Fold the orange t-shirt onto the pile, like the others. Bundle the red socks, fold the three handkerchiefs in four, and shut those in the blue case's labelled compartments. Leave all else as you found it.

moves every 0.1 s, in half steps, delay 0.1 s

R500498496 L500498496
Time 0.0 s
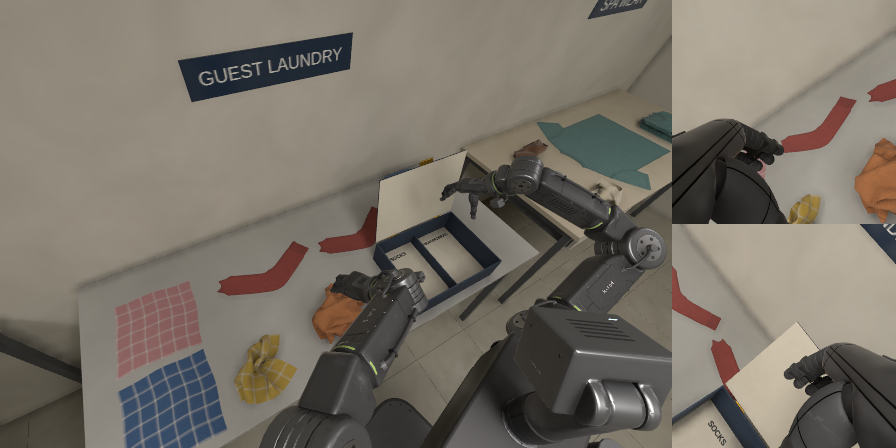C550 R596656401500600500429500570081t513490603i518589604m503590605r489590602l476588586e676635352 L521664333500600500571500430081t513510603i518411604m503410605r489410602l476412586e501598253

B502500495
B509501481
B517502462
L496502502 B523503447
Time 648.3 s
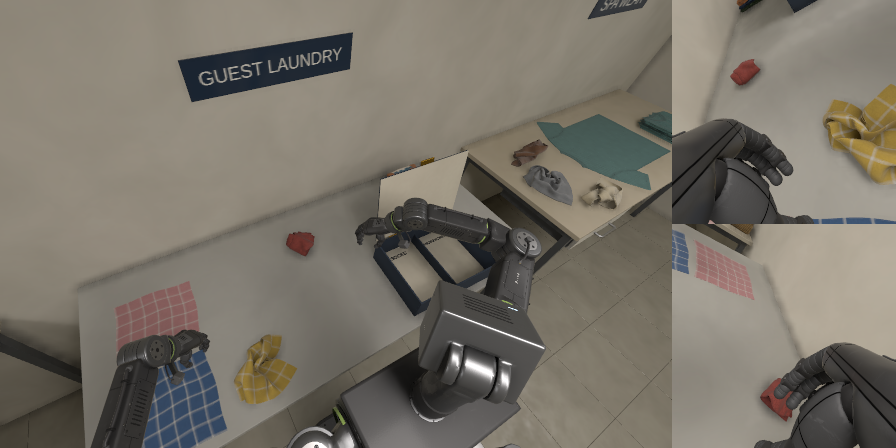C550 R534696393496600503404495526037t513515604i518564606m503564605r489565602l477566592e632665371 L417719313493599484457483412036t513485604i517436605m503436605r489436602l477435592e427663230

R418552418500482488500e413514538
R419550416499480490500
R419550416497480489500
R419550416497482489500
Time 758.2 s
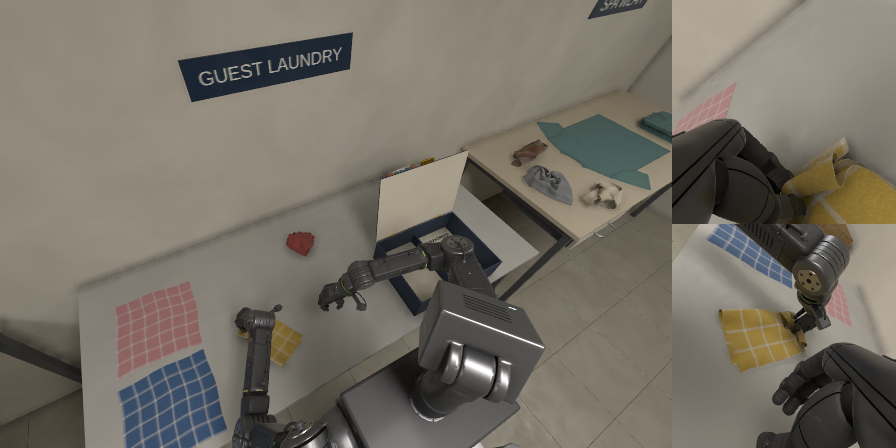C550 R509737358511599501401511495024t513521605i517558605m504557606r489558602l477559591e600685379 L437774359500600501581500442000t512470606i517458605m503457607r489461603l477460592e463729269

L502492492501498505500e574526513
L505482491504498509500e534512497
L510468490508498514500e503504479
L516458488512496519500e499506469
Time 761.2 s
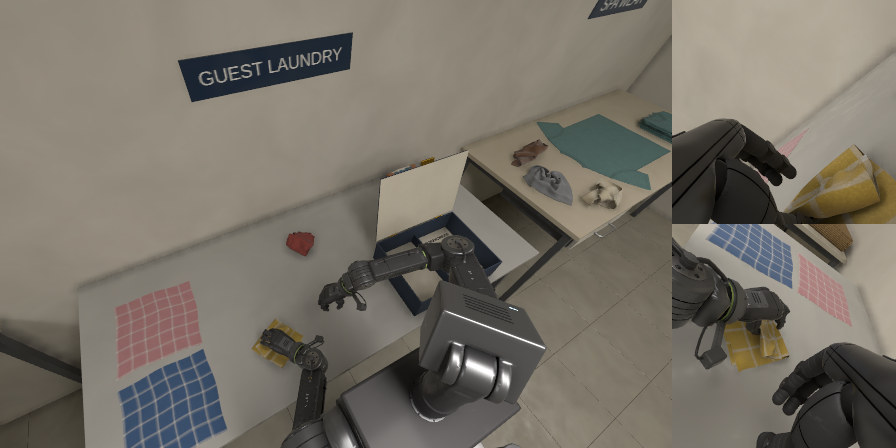C550 R509737359511599501401511495024t513521605i517558605m504557606r489558602l477559591e600685379 L459769344449580530570559460042t512489605i518435607m503433606r488434603l475432593e491738246

L494492503496500491500
L492492502496500491500
L492492502496500491500
L492494502495500493500
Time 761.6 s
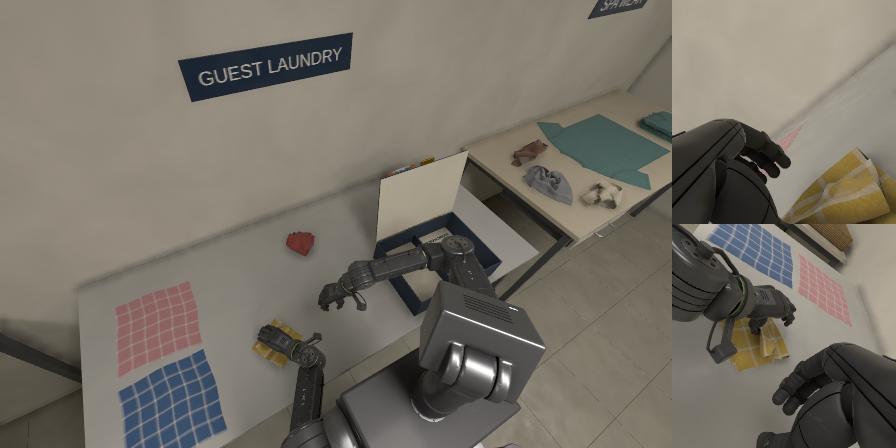C550 R509737359511599501401511495024t513521605i517558605m504557606r489558602l477559591e600685379 L458768345453584528573554458053t512494605i518428606m504428606r489428602l477426592e490738247

L494494503495500493500
L492494502495500493500
L492494502495500493500
hold
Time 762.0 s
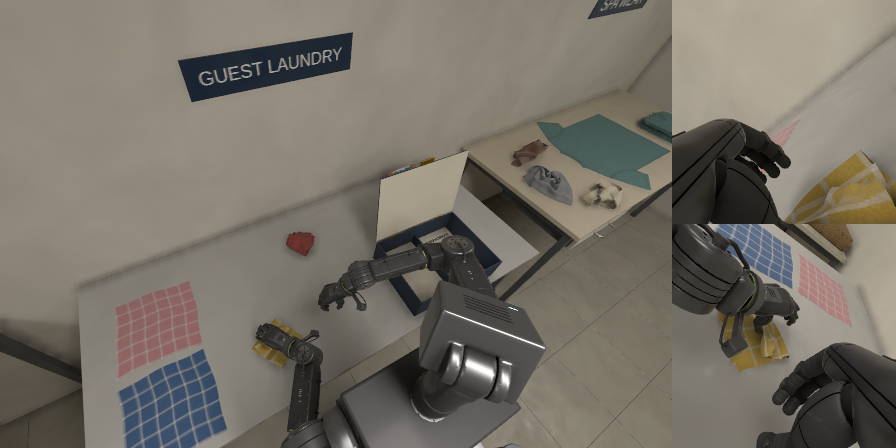C550 R509737359511599501401511495024t513521605i517558605m504557606r489558602l477559591e600685379 L456767345457587525575550456053t512494605i518428606m504428606r489427602l477426592e490739248

L497498501499500497500
hold
hold
hold
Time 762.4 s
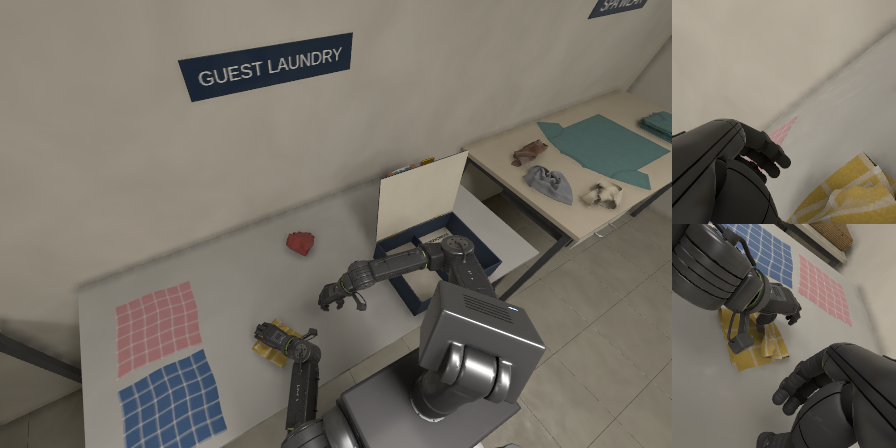C550 R509737359511599501401511495024t513521605i517558605m504557606r489558602l477559591e600685379 L456767346459588524576547456053t512494605i518428606m504428606r489427602l477426592e489739248

L506498494499500497500t500493500i500505500m500506500r500505500l500504500
L512494491498500496500t500488500i500510500m500511500r500511500l500510500
L516490488495500493500t500487500i500511500m500512500r500512500l500510499
L516488488493500489500t500489500i500512500m500511500r500512500l500509499
L509484492491500483500t500497499i500503499m500502499r500506500l500506500
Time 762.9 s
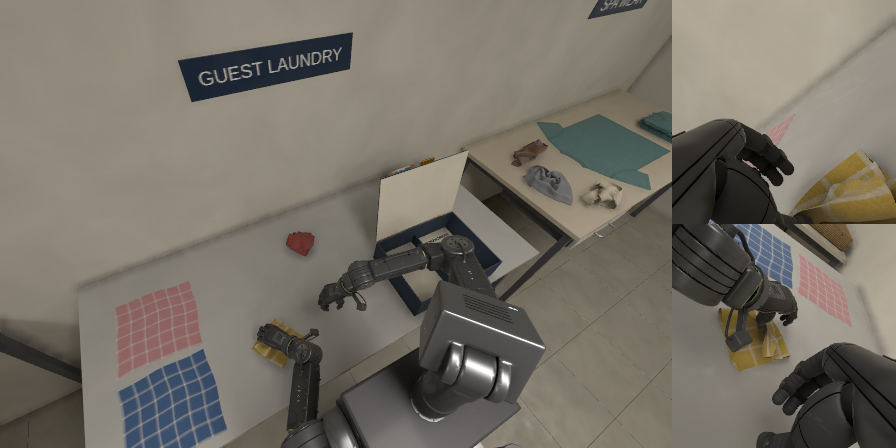C550 R509737359511599501401511495024t513521605i517558605m504557606r489558602l477559591e600685379 L458766345462590522578544455032t512483605i518438606m504439606r489438602l477436592e490739248

L505482496488500477500t500501500i500503500m500502500r500502500l500502500
L501480503486500473500t501500500i500501500r500502500l500503500
L498484508484500472500t500496500i500504500m500503500r500506500l500506500
L495488513482502471500t500499500i500502500r500501500l500501500
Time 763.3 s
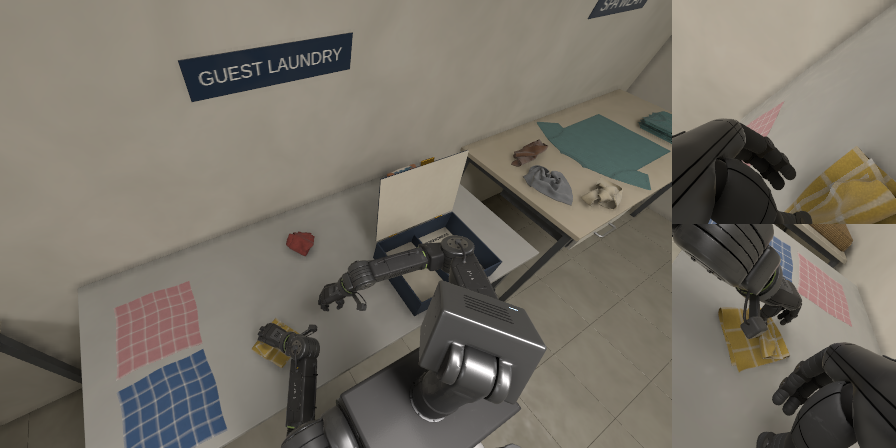C550 R509737359511599501401511495024t513521605i517558605m504557606r489558602l477559591e600685379 L459763344477596514583527452025t513480604i518443606m504442606r489444602l477442592e490739251

L494494518484502472500t500498500i500502500r500502500l500503500e509502552
L495498516486502476500t500494499i499504499m500502499r500498500l500498500e530502552
L496502514490502481500t500498500i500501500m500501500e545502547
L499502509494502490500i500499500e533500531
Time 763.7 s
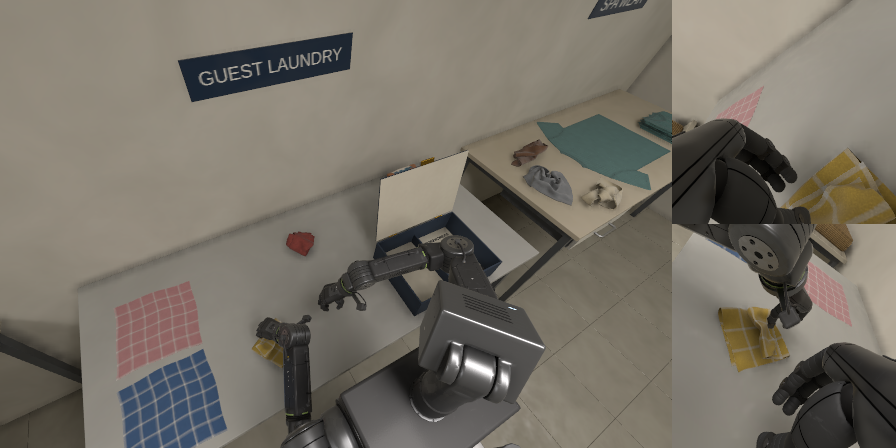C550 R509737359511599501401511495024t513521605i517558605m504557606r489558602l477559591e600685379 L458763347491599506585511449019t513476604i518446605m504444605r489445603l477443592e491739258

L501500503
L501500498498500499500m500499500
Lt500501500
hold
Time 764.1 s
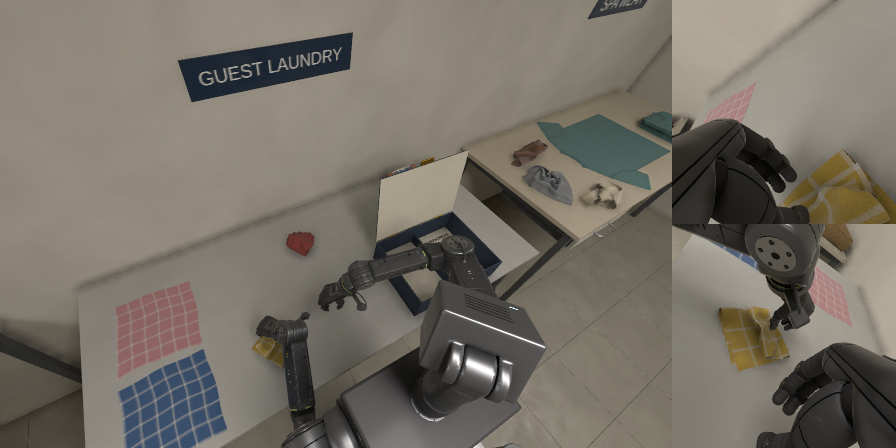C550 R509737359511599501401511495024t513521605i517558605m504557606r489558602l477559591e600685379 L458763348494600503585507448021t513477604i518444605m504444605r489444603l477442592e496739261

L498500499
L497512501495502493500e506500513
L492526502490502485500e513498526
L490536506489502480500e517498538
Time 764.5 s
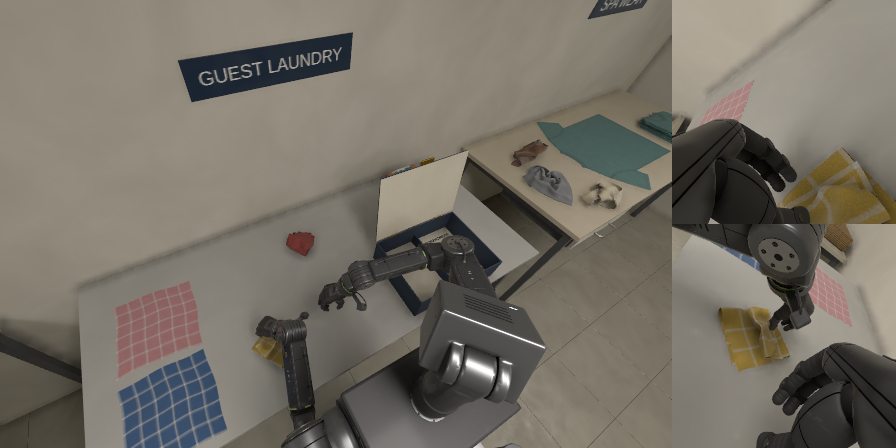C550 R509737358511599501401511495024t513521605i517558605m504557606r489558602l477559591e600685379 L458765348498600501585502448021t512478604i518444605m504443605r489444603l477442592e497739263

L488538505489502480500e515496539
L494532503492502486500e504496525
L497524501e493498508
L499516497e483500497
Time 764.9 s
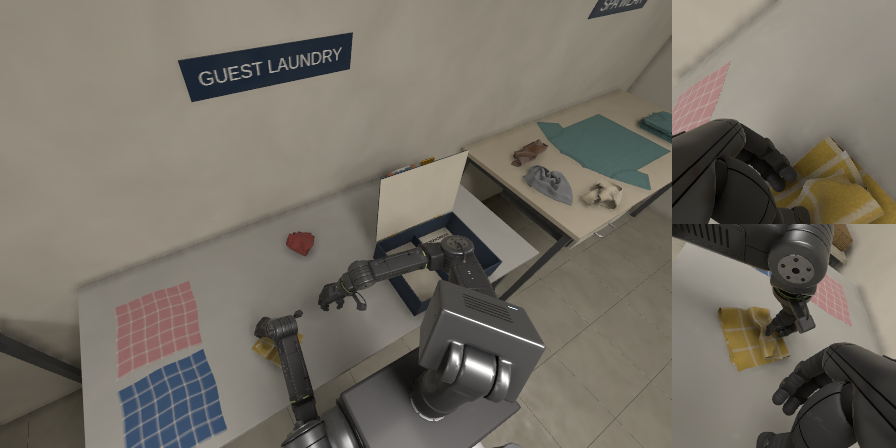C550 R509737359511599501401511495024t513521605i517558605m504557606r489558602l477559591e600685379 L457771349508600495584491447021t512478604i518444605m504443605r489444603l477442592e498739268

L499512497e481500493
L499508497e485500494
hold
L501502498
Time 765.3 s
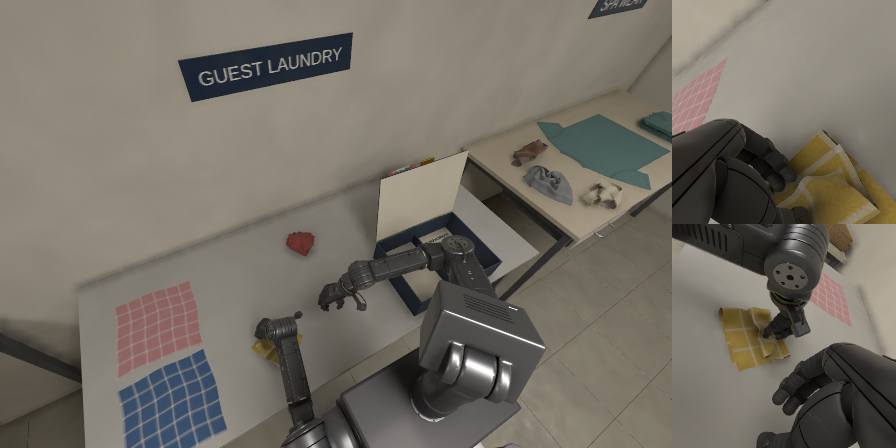C550 R509737359511599501401511495024t513521605i517558605m504557606r489558602l477559591e600685379 L457773349507600495584491447021t512478604i518444605m504444605r489444603l477442592e495739266

L501500498
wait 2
L501500498502500501500t500505500i500494500m499495500r500494500l500494500
L502500497502500504500t500511500i500487500m500489500r500489500l500489500
L505500496504500505500t500516500i499479499m500482500r501488500l500484500
L506500494t500518500i499474498m500481500r500483500l500484498
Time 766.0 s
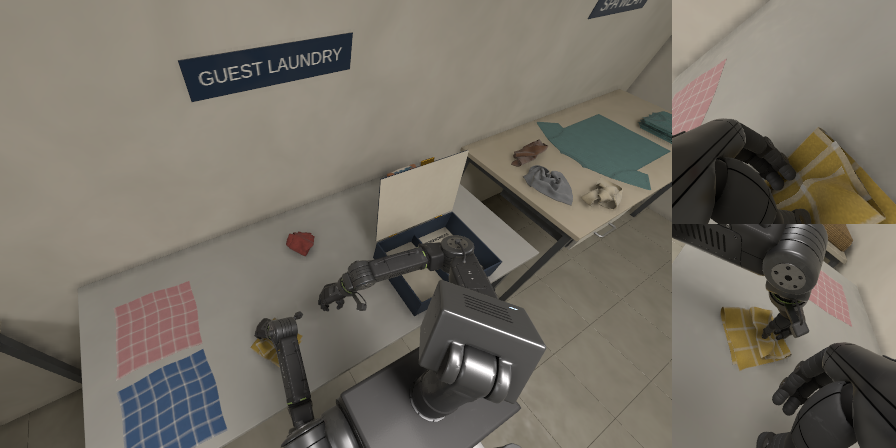C550 R509737359511599501401511495024t513521605i517558605m504557606r489558602l477559591e600685379 L457773349507600496584492447029t512481604i518439605m503440605r489439603l477437592e496739266

L508500493502500504500t500514500i499477497m500487500r500486499l500489498
L508500493i500484497m500492500
L507498495i501500500m500496500l500497499
L507498495i501508502m500499500r500499500
